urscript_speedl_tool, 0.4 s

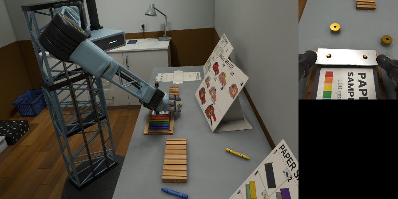R 7 648 1225, 13 57 81, 99 -1 -15, 95, tips 0 -62 176, 30 95 176, 0 56 178, -30 95 177. Camera 704, -4 44 90, 100 9 0

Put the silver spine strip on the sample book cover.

speedl(in_tool([-0.016, 0.000, 0.011, 0.00, 0.00, 0.00]), a=5)
rq_move(121)
set_thumb([0.000, 0.000, 0.000])
set_index([0.000, 0.000, 0.000])
set_middle([0.000, 0.000, 0.000])
set_ring([0.000, 0.000, 0.000])
